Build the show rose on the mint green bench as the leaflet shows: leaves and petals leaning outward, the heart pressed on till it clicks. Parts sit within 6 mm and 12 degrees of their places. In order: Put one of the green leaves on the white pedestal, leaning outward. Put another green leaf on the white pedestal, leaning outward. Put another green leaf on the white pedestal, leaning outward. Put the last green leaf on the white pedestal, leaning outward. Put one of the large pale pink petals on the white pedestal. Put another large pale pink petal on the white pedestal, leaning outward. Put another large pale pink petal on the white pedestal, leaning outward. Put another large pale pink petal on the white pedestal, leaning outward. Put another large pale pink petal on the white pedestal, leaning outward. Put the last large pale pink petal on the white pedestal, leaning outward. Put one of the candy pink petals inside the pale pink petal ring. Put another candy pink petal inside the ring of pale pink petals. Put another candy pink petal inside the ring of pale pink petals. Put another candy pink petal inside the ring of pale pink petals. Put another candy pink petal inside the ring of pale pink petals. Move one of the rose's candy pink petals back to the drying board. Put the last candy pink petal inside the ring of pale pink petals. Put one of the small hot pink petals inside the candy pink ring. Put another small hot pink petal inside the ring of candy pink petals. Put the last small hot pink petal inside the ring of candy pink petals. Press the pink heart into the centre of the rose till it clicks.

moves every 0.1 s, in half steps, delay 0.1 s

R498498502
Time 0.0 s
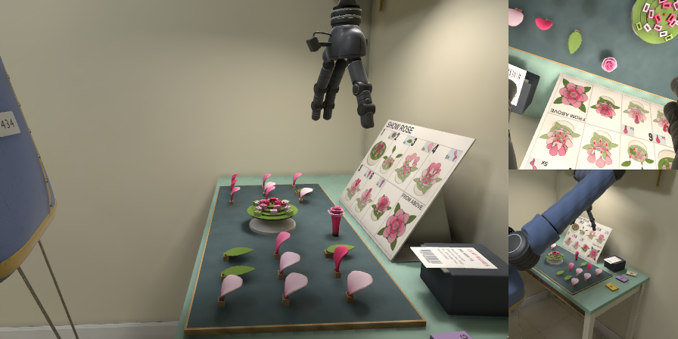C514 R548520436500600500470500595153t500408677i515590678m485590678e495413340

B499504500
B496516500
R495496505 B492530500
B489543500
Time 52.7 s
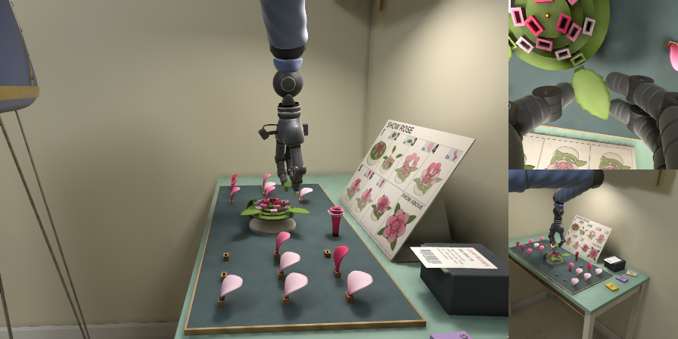C514 R526568481505599510476492597033t500470676i515522678m485528678e504429380

R496518499
R496520499502498500500
R496518501502498500500
R498514502500498500500
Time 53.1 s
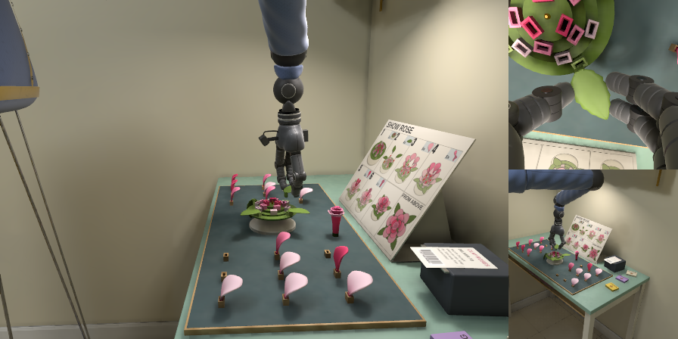C514 R526573481505599511475491596033t500470676i515522678m485528678e503432380

R498510502500498500500
R498510502
R498510500
R498510500
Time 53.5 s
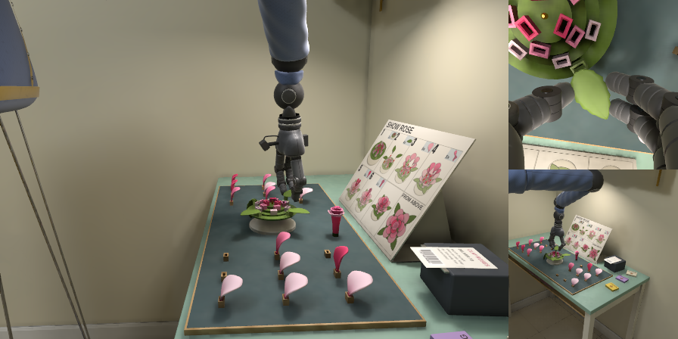C514 R526575481504599511474491596033t500470676i515522678m485528678e503434380

R498508502
R498504502
hold
hold
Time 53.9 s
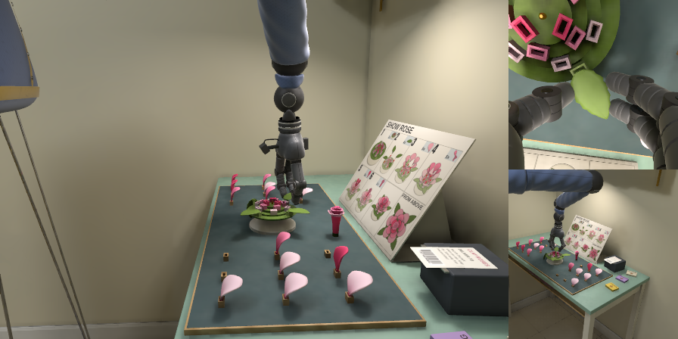C514 R526577481504599511474491596033t500470676i515522678m485528678e503436381

R496498501t500504499i500497499m500497499
R495498503t500500499i500499500m500499500
R497498503t500498500i500502500m500502500
Rt500497500i500503500m500503500
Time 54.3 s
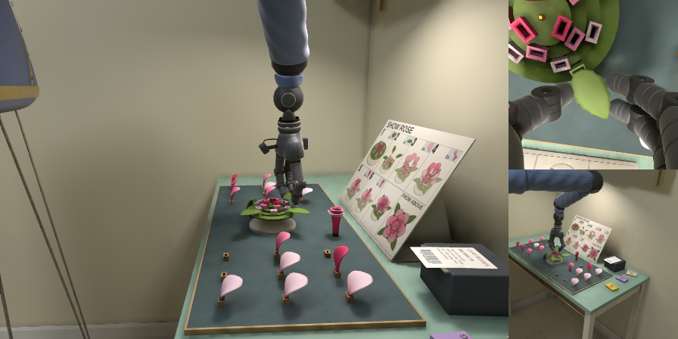C514 R526577481504599511474491596035t500468676i515522678m485528678e503436381

Rt500497500i500504500m500504500
hold
R498492502t500499500i500505500
R498488502t500501501i500507500
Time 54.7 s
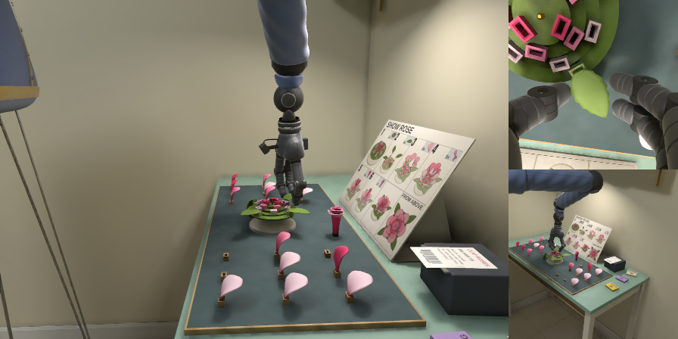C514 R526577481504599511474491596041t500465676i515526678m485532678e503436381

R498476502e500484500
R494464501498502498500i500503500
R474452505492516490500
R453448508485534483500
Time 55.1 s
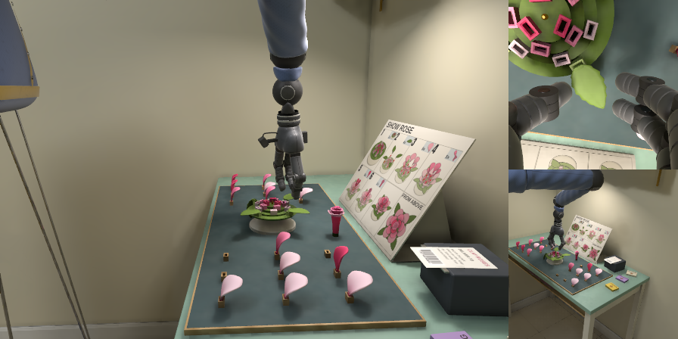C514 R525572481506599510476492597043t500466677i515532678m485532678e504432380

R438464513478546477500e501496580
R429484516473554474500
R429498516470554475500
R440500514474548480500
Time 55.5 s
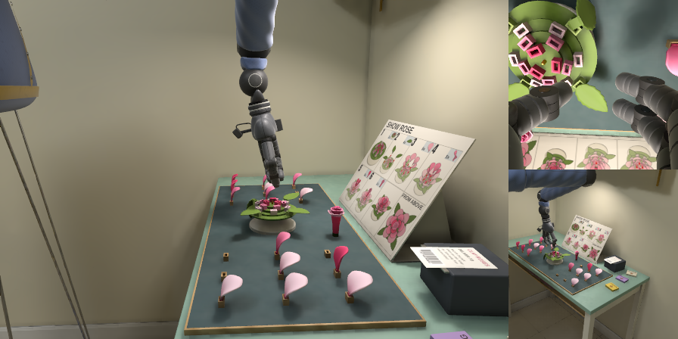C514 R513566483522597490510508599043t500467677i515532678m485532678e504430395

R448500512475542484500e478514630
R451500510474542486500
R451504510474542486500e459476653
R453518510474542488500e447472661
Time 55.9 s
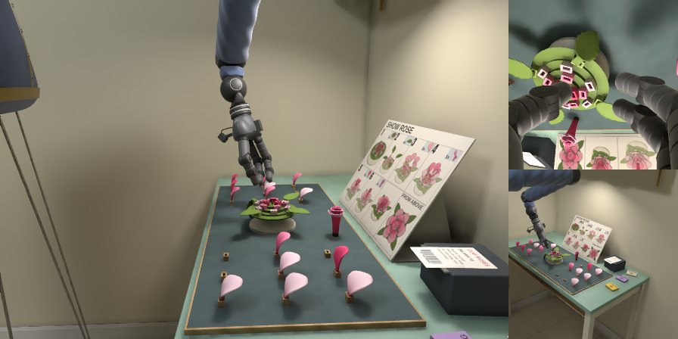C514 R502566484525590466542521588043t500467677i515532678m485532678e500432422

R454530513475544491500
R463540511481536494500
R482544506489518496500
R494540501e465490568
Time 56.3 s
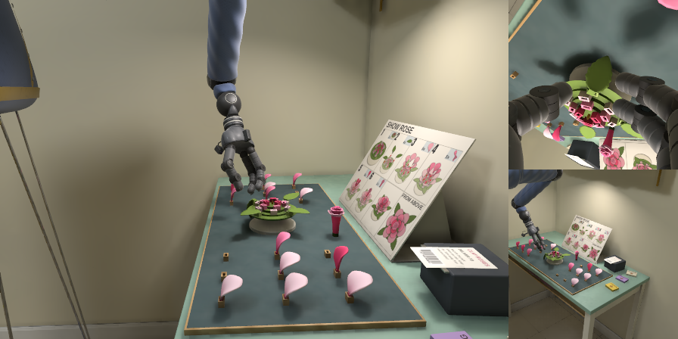C514 R494573485519582446565530569043t500467677i515532678m485532678e489431450

R497524497500500500500e473470551
R498506502e486480526
hold
hold
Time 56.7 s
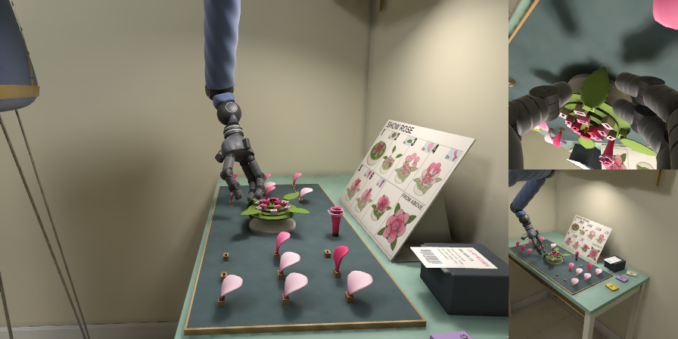C514 R494579485519582445566531569043t500467677i515532678m485532678e484429460

R500496500
hold
hold
hold
hold
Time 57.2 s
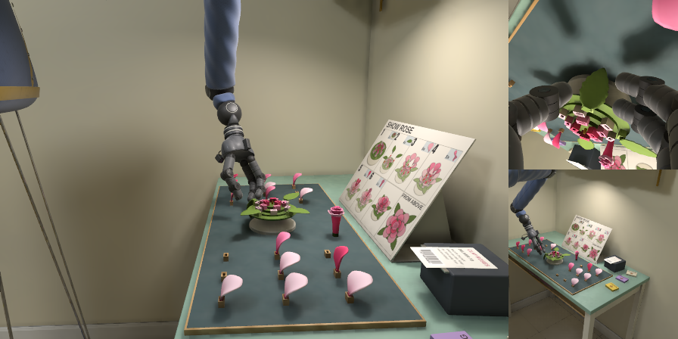C514 R494579485519582446566531569043t500467677i515532678m485532678e484429460

R496498499
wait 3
R500504498t500502499i500498499m500498499
R501510494500498500500t500506499i500495499m500496499
R502516488500496502500t500502500i500498500m500499500
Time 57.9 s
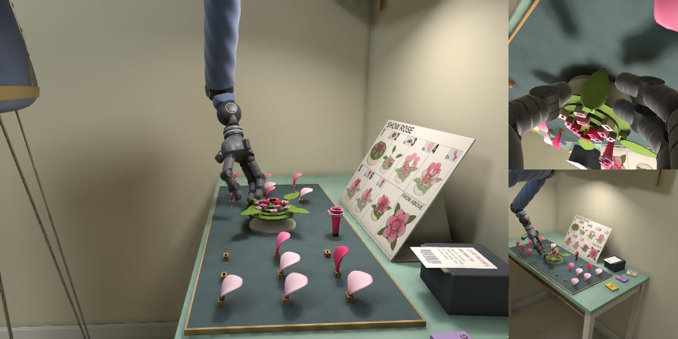C514 R494579485519582446566531569043t500467677i515532678m485532678e484429459

R505518487t500505498i500496499m500496499
R504516489t500499500i500500501m500499500
R502512492502500500500
R501510494i500501500m500501501
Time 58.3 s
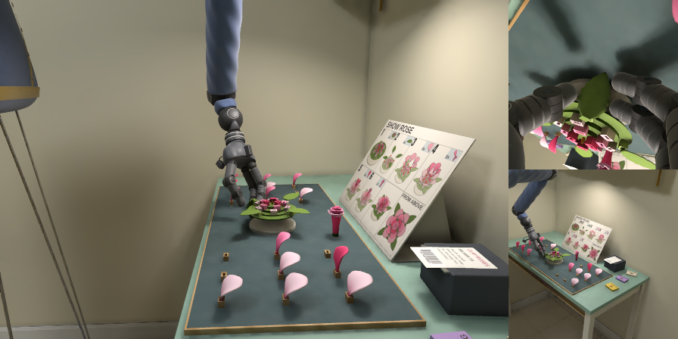C514 R495583482519582446564532570034t500472675i515528678m485529677e485432458

R501508494t500499501
R499506496
R498502498
hold
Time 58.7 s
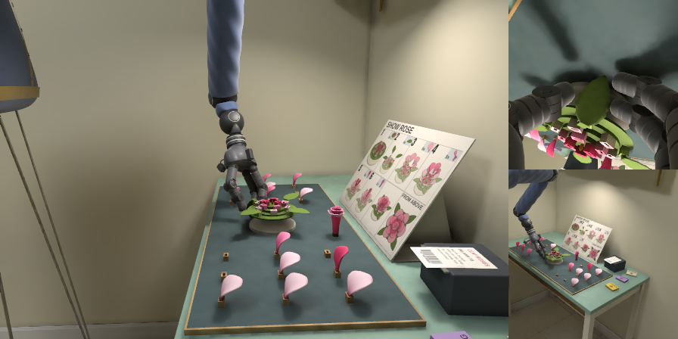C514 R496586481518582446564531570038t500469677i515529678m485530678e486433457

R498498500
hold
hold
hold
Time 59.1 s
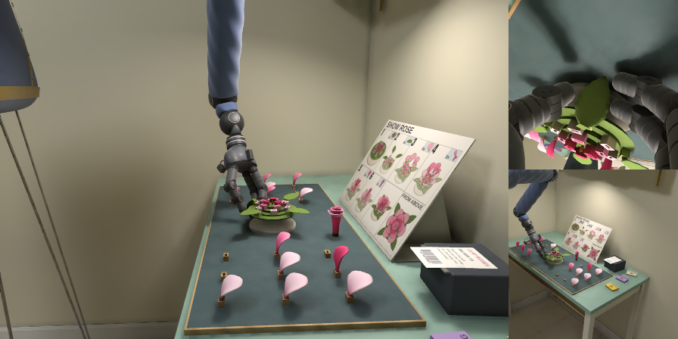C514 R496586481518582446564531570038t500469677i515529678m485530678e486433456

Rt500505500i500497501m500496500
R496498501498500498500i500496500m500495500
Rt500505500i500496500m500495500
Rt500501500i500495500m500499500
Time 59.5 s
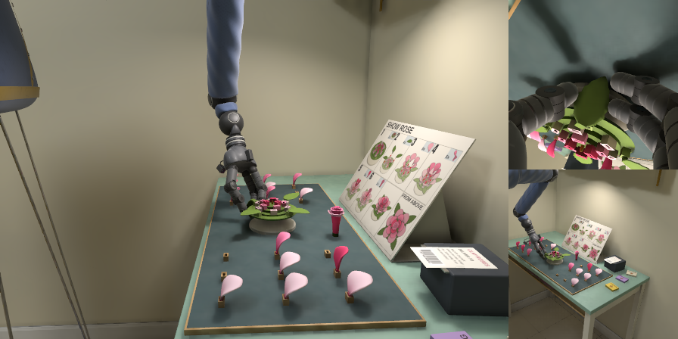C514 R496586481519582446564531570032t500473677i515526678m485527678e486434457

R498496502t500503499i500499500m500498499
Rt500505498i500498499m500496498
hold
Rt500506499i500498499m500494499
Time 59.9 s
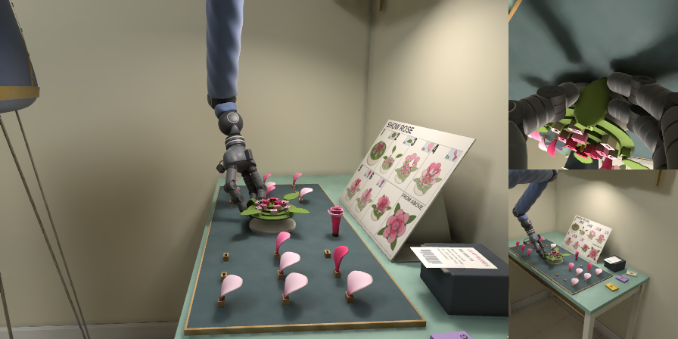C514 R496586481519582446565531570029t500474676i515523678m485527678e486434457

Rt500505499
R498496502
R497494503
R497490505
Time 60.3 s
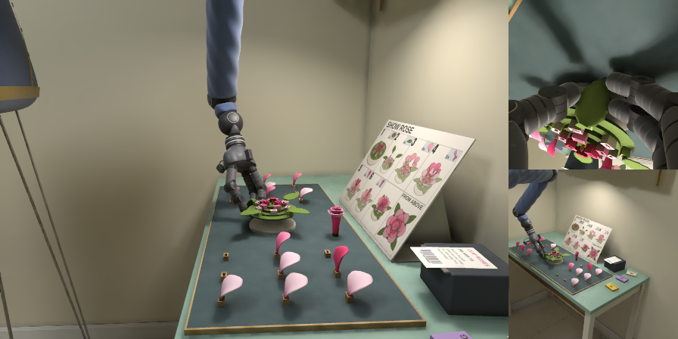C514 R496586481519582446565531570027t500475676i515522677m485528679e486434457

R494486509502500500500
R492478510507496504500
R492472509513492507500e520462465
R495472503520486512500e529452441
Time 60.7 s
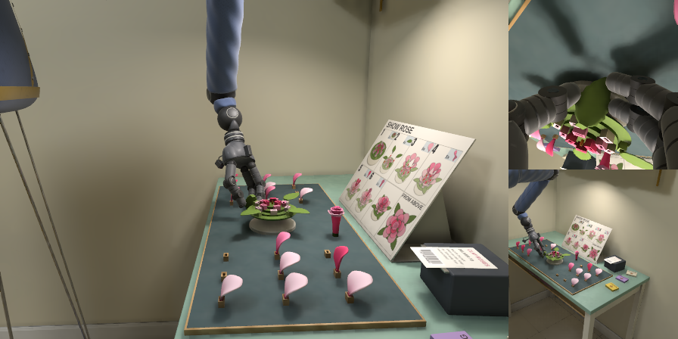C514 R495582483519584449563530572027t500475676i515522677m485528679e486431456

R498478498525484516500e538458416
R499482494529484518500e546480387
R499486494529484518500e551506364
R501488494529484518500e547522355
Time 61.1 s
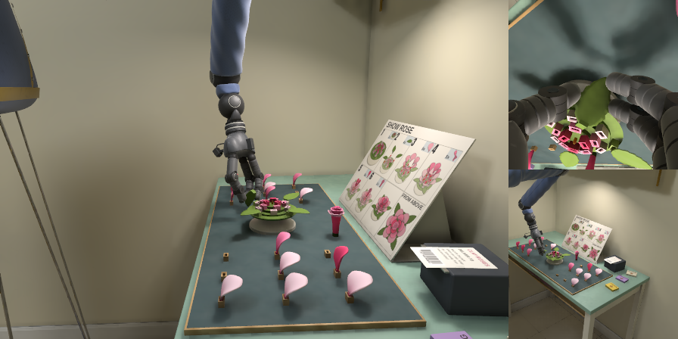C514 R494579483514593467551522584027t500475676i515522677m485528679e494422439

R504486493529484518500e539524353
R499490494528486520500e527524365
R501486494528488520500
R499490494528488522500
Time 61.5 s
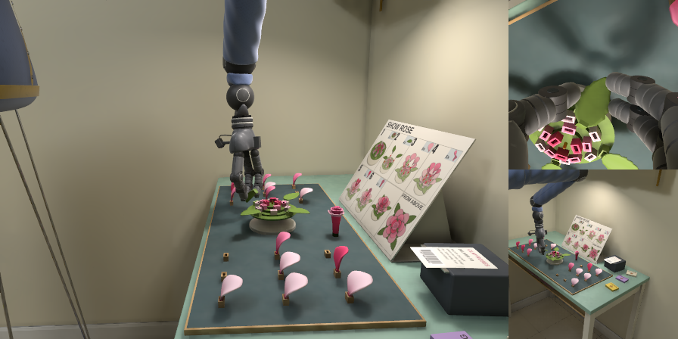C514 R495576482503599488539509592027t500475676i515522677m485528679e502425410

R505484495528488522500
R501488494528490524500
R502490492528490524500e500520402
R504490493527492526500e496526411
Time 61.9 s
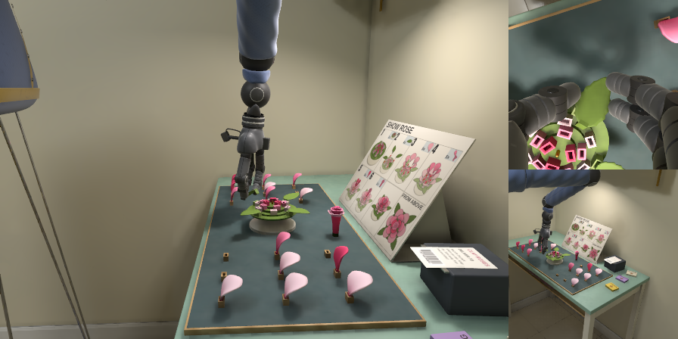C514 R495574481487599508530497595027t500475676i515522677m485528679e504428387

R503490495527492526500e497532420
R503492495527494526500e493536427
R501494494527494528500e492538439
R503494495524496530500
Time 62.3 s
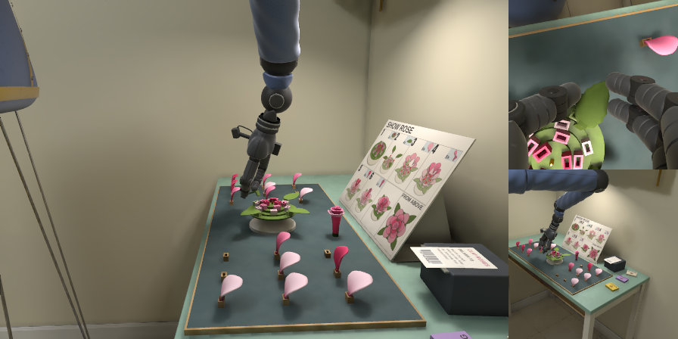C514 R496572480468592525527484595023t500478676i515522677m485524678e503433371

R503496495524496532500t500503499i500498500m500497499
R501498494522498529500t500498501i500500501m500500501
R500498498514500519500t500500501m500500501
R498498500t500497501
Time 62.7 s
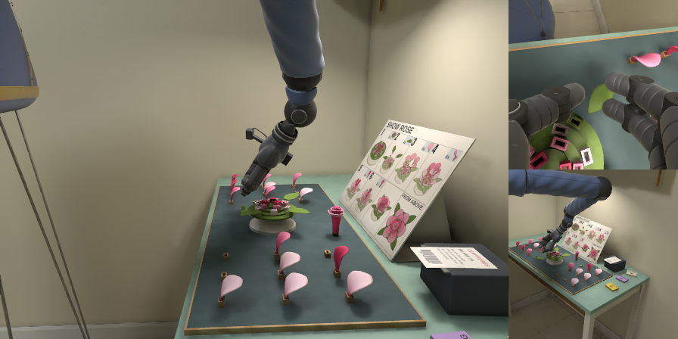C514 R496571479450578538529474592020t500479676i515521677m485521678e501441362

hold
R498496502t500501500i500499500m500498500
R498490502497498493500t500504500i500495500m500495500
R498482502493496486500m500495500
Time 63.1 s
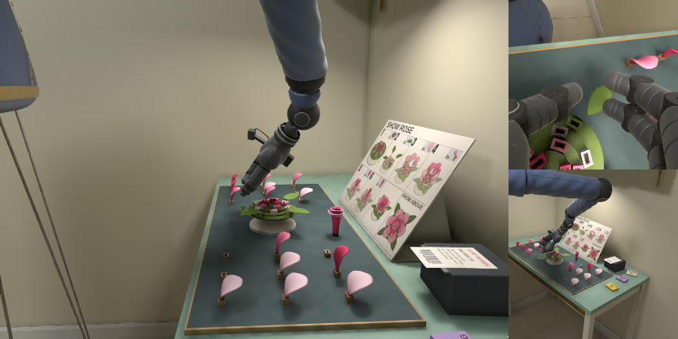C514 R496571479449577538529474592021t500478676i515522678m485521678e501442361

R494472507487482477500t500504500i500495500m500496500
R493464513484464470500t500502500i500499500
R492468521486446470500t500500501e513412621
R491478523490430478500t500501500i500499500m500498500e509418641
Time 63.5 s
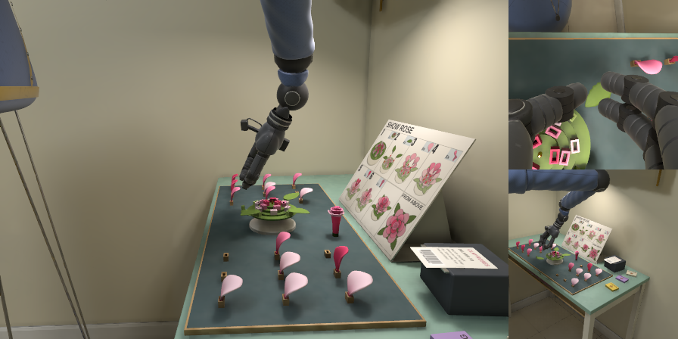C514 R496566480458588523507478597012t500482676i515517678m485516678e503431369

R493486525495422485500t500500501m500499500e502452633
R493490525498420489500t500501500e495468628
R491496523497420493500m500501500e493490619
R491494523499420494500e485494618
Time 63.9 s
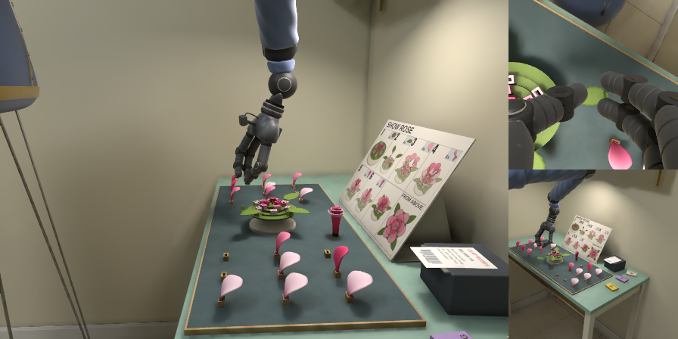C514 R495564484462593499452482586011t500483677i515516678m485515678e503419396

R487498524501420496500e483500609
R487498524501420496500e480496602
R488496526501418496500e480500594
R487498524501418496500
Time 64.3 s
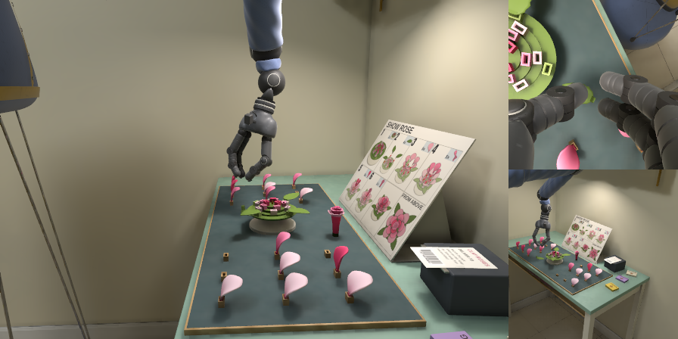C514 R493564489471594480412482544011t500483677i515516678m485516678e500417417

R489498524501420496500
R489496522502420498500e474482576
R487498522502422498500e481492553
R488498518502422498500e479484549
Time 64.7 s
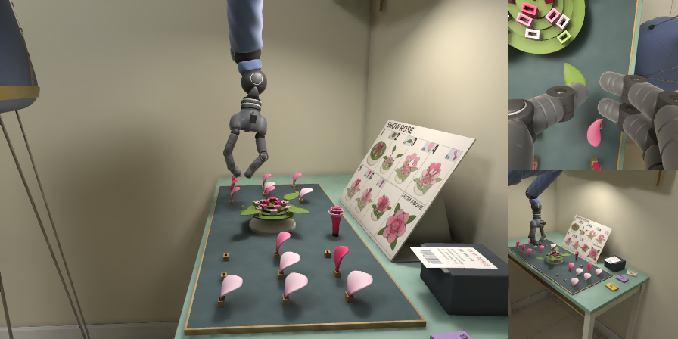C514 R492564493488594470402483486011t500483677i515516678m485516678e495413434

R490498520502420498500e487494532
R487498522502420500500e488496528
R488502520500422500500
R490504520498422500500e488500528
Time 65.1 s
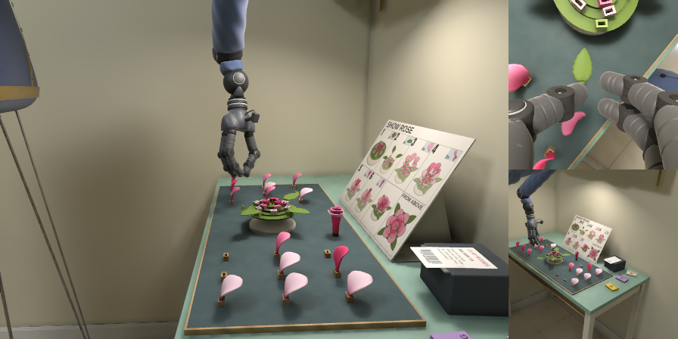C514 R490564497506595470427484433011t500483677i515516678m485516678e492411441

R488526518487438493500e481532553
R491554512477460485500e458560600
R492564510479480485500
R494556507490494492500
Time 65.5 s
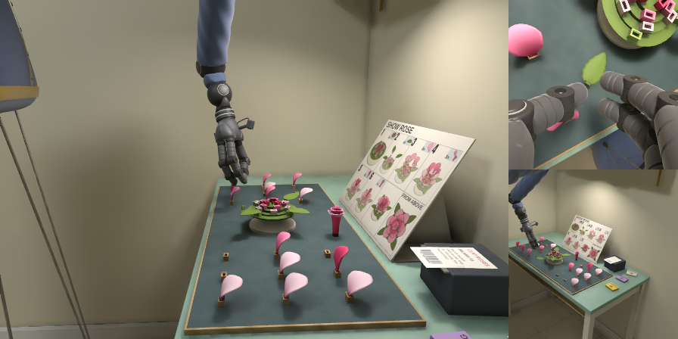C514 R489572500524591465458478412011t500483677i515516678m485516678e486415454

R498538500
R498520498500500498500
R498506498
R496502499
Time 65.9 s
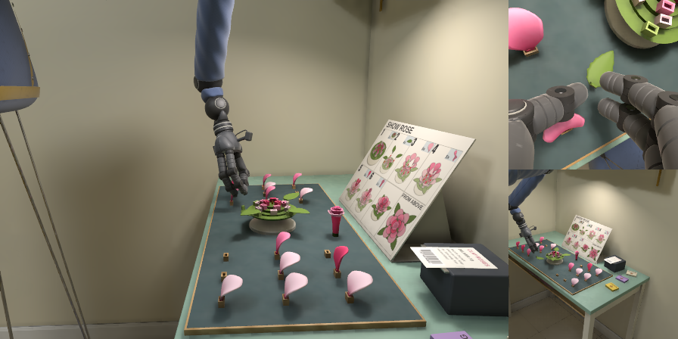C514 R489579500527589463459476412011t500483677i515516678m485516678e483423461

hold
R498498502
hold
hold
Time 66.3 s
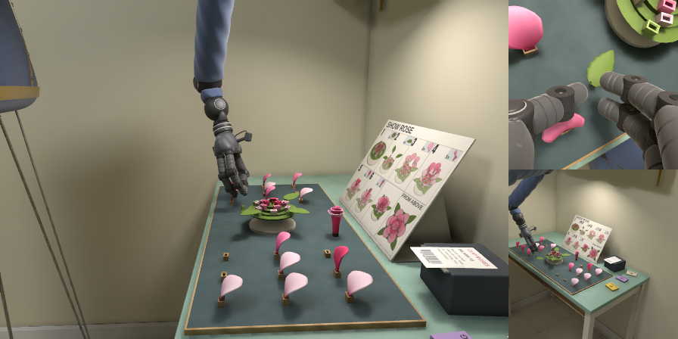C514 R489580500527589463459476412011t500483677i515516678m485516678e483423461

R501504496
R504512493
R506520489e512536482
R509524488e518548473
R509522488e514542481
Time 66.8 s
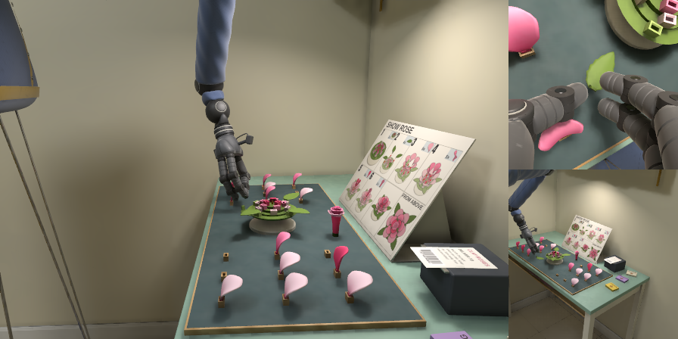C514 R490582499527589463459476412011t500483677i515516678m485516678e484426459

R506516489
R501510494
R499506496
R499506496
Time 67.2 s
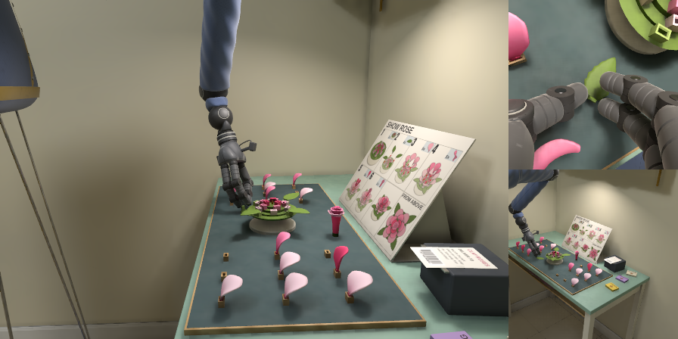C514 R492587497527589463459476412011t500483677i515516678m485516678e486432456

hold
hold
hold
R498500500
hold
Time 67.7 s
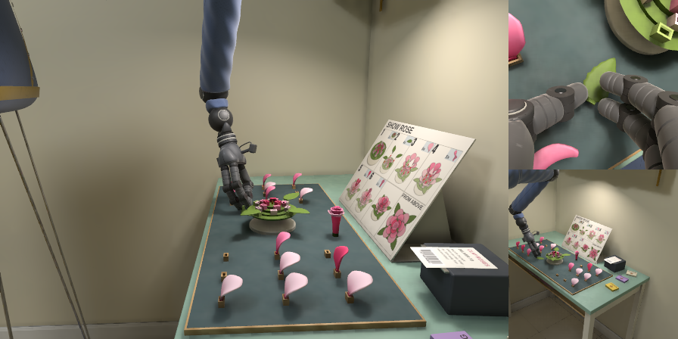C514 R493588496527589463459476412011t500483677i515516678m485516678e486433456

R498500502
hold
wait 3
R498500500
hold
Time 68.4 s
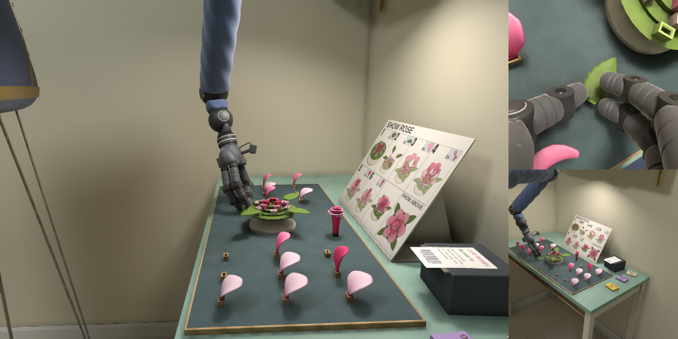C514 R493588496527589463459476412011t500483677i515516678m485516678e486433456

hold
hold
R498498502
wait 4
R498500502
hold
R498500500t500499500
hold
hold
R498500502498502500500
hold
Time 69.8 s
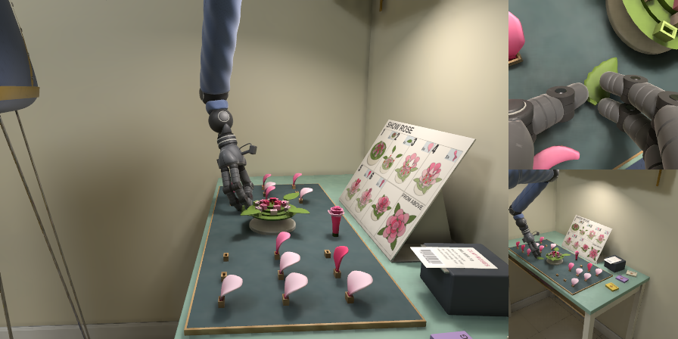C514 R493589496527589464459477412011t500483676i515516678m485516678e486433456

R498498502t500498501
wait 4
R500500502t500498501
hold
Rt500497501
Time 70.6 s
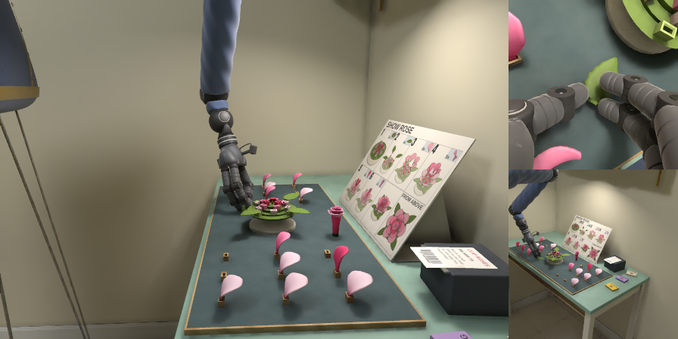C514 R493589496527589463458476413010t500484676i515516678m485516678e486434457

hold
Rt500496501
hold
Rt500498500m500496498
Rt500503499
Rt500503500
Rm500496498
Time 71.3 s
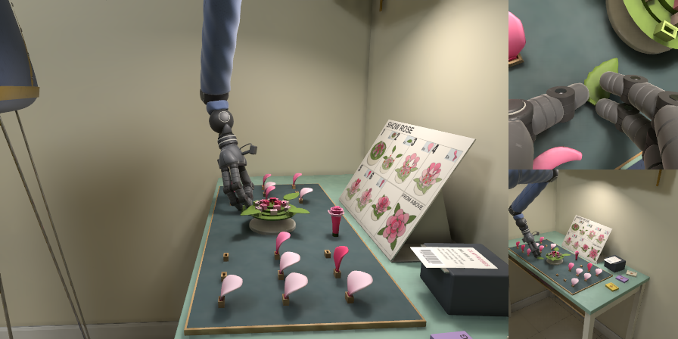C514 R493589496527589463458476413008t500485675i515516678m485513677e486434457

hold
hold
Rt500502499m500497499
hold
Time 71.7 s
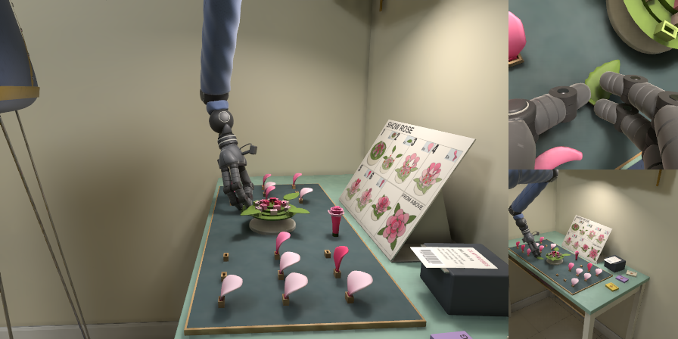C514 R493589496527589463458476413006t500486676i515516678m485512676e486434457

hold
Rt500502500
hold
hold
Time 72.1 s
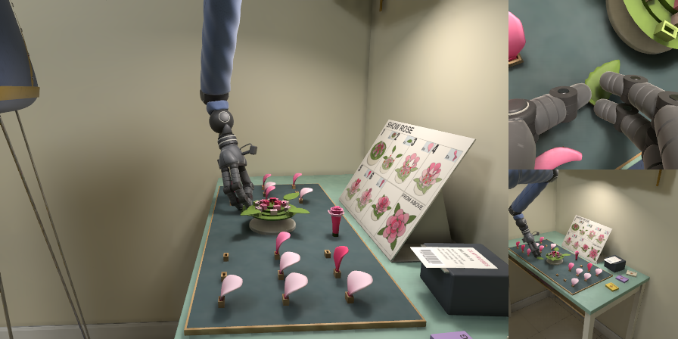C514 R493589496527589463458476413005t500486676i515516678m485512676e486434457

Rt500504499
hold
hold
hold
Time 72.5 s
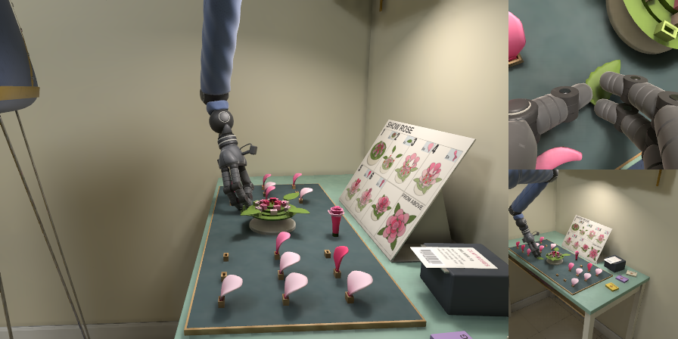C514 R493589496527589463458476413004t500488676i515516678m485512676e486434457

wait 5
R498496502
R498494502
hold
R496496499
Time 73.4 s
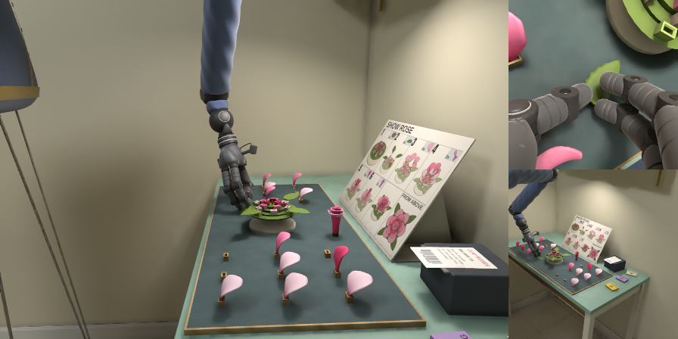C514 R493588496527589463458476413004t500488676i515516678m485512676e486434457

hold
hold
hold
R498494502
R498490502502500500500
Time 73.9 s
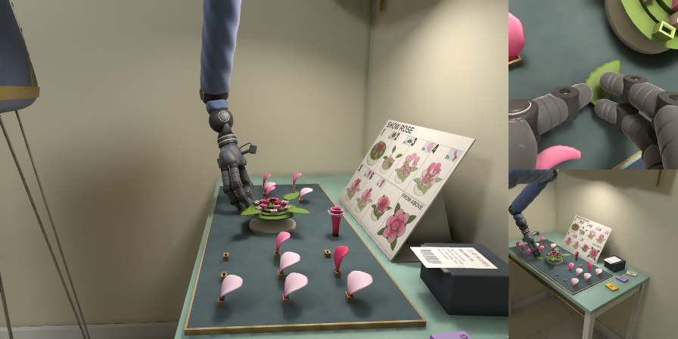C514 R493588496527589463458476413004t500488676i515516678m485512676e486434456

R500482500505500503500
R500472498510500508500
R501456494517500514500
R504446493525500518500
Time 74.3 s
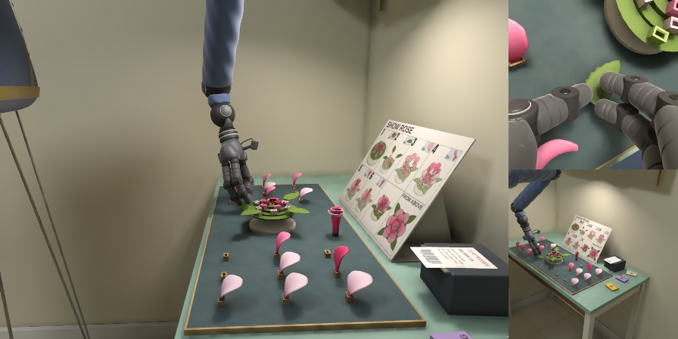C514 R493584496523592468459479411004t500488676i515516678m485512676e489430452

R504446493530500521500
R504450493532504523500
R500460492528512520500e537502365
R500470492525522516500e532532370
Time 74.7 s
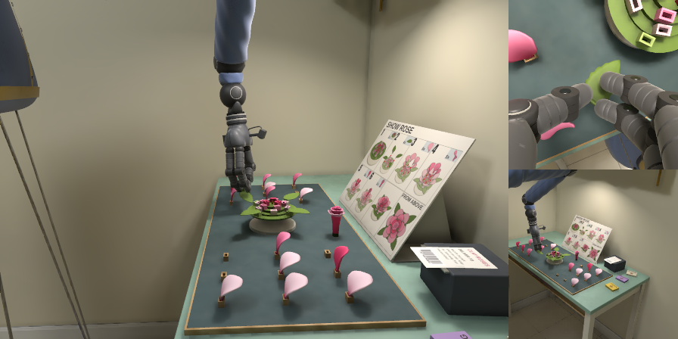C514 R493573495509599488459492409004t500488676i515516678m485512676e498421427

R498480491518530510500e522536398
R498486491511536506500
R491496492507536504500
R493492494505536503500
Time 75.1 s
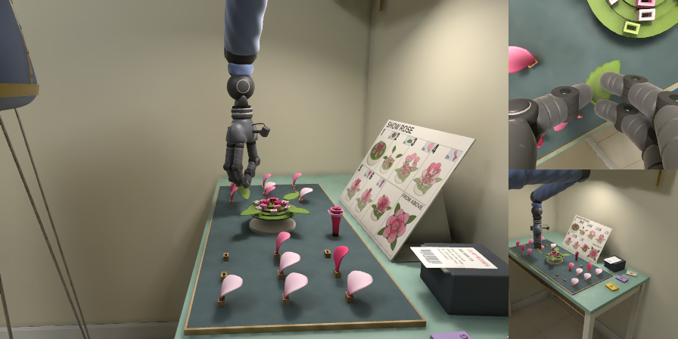C514 R493570493501600498440499420004t500488676i515516678m485512676e503425406

R494494491504538501500
R494496491502538500500
R494498491502538500500
R493500492504536501500
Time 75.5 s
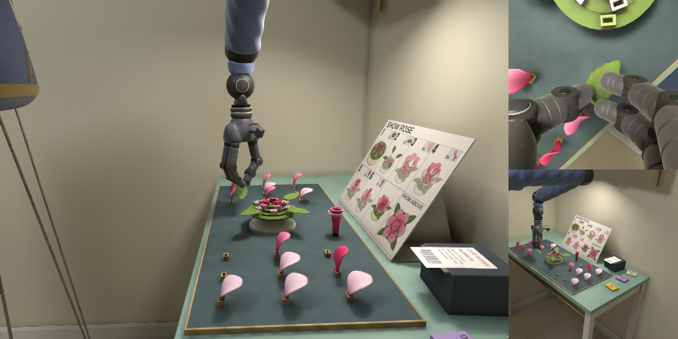C514 R492569491500600501420501440004t500488676i515516678m485512676e503429399

R491500492508536500500
R493500492513534499500e503518449
R491500492519532496500
R493500492524528495500
